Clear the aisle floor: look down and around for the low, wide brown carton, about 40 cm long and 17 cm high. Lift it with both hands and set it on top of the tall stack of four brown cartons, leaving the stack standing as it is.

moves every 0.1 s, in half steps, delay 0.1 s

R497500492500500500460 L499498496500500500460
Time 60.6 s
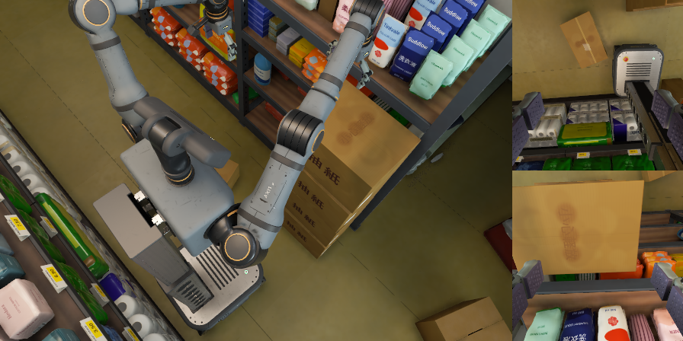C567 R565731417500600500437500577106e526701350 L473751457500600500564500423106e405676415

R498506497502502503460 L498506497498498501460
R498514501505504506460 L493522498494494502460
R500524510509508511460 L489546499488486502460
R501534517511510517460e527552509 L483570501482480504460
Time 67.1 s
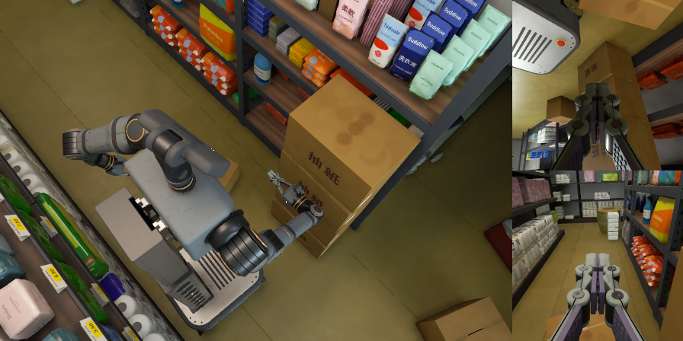C567 R519868396431499572572506569000e512818312 L374905411559581500512492599000e361785385

R500548497e500552500 L500548497e498548501
R500550497e500552500 L500550497e500550500
R500550497e499552498 L500548497e498548501
R500548497e499552498 L499548498e498548501
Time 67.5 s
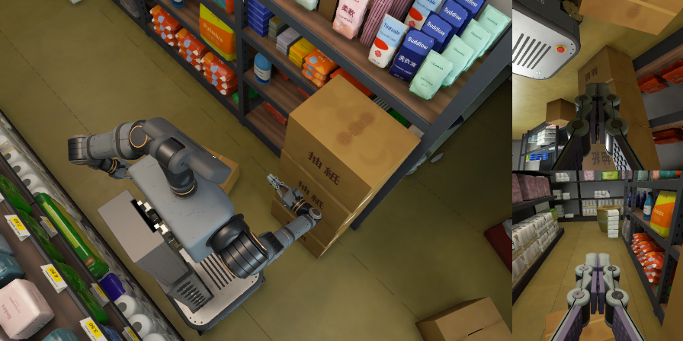C567 R519877396431499572572506569000e512826312 L374914411559581500512492599000e361794385

R502550499e501550502 L500550500e500552500
R502550499e501552502 L500550500e500552500
R500550500e500554500 L502550499e498550501
R499552498e500554500 L500550497e498552501
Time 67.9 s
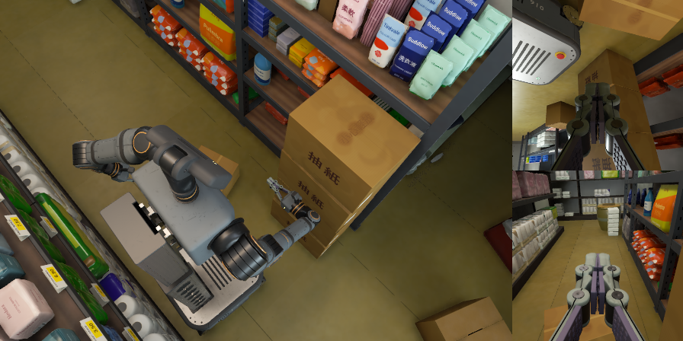C567 R519886396431499572572506569000e512835312 L374923411559581500512492599000e361803385

R499550498e499554498 L500550497e498552501
R500550497e499554498 L499548498e498550501
R500550497e500554500 L499550498e500552500
R500550497e499552498 L499550498e498550501
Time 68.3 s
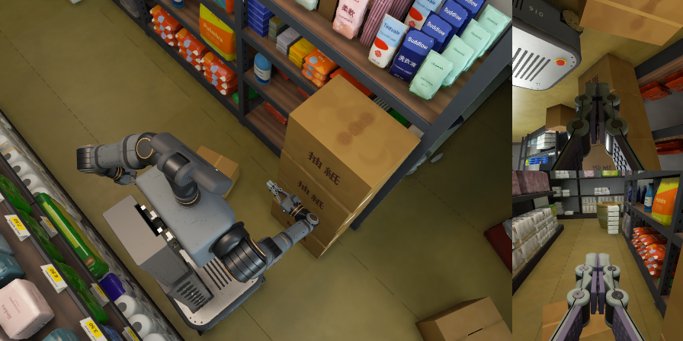C567 R519895396431499572572506569000e512844312 L374932411559581500512492599000e361811385

R502550499e500552500 L502550499e500552500
R502550499e500552500 L502550499e500552500
R500550500e501552502 L500550500e500552500
R499550498e500552500 L500550500e500552500
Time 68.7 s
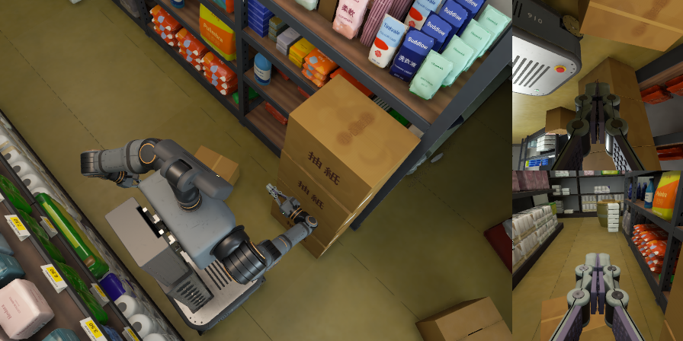C567 R519903396431499572572506569000e512853312 L374940411559581500512492599000e361820385

R499550498e500552500 L499550498e500552500
R500550497e500552500 L500550497e500552500
R500550497e500552500 L500550497e500552500
R502548499e499552498 L502548499e498548501
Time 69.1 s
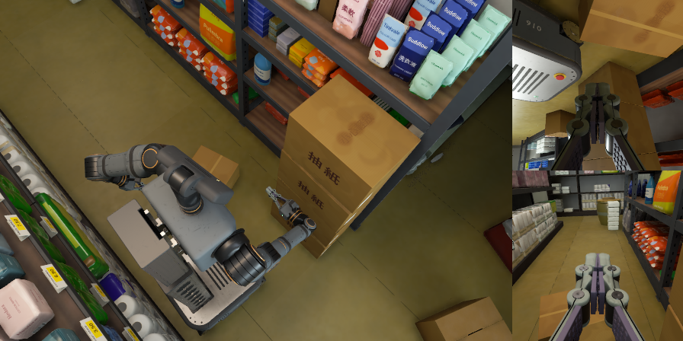C567 R519912396431499572572506569000e512862312 L374949411559581500512492599000e361829385

R500548500e497554500 L500546500e498548501
R500544500e493556495 L500542500e494542502
R499536498e489554493 L499536498e492534503
R500526497e492542493 L500526500e494524502
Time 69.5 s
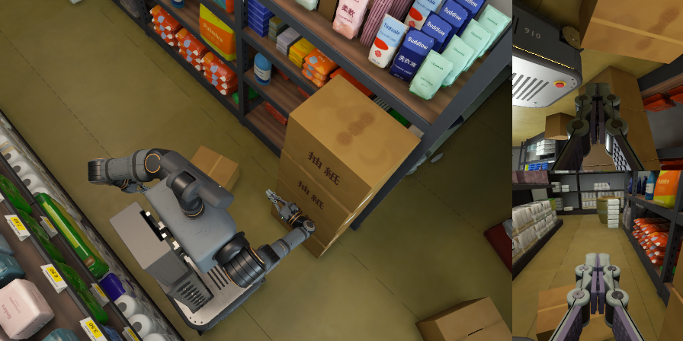C567 R519920396431499572572506569000e511870311 L374957411559581500512492599000e361837385

R500514497e495524497 L500514500
hold
hold
hold
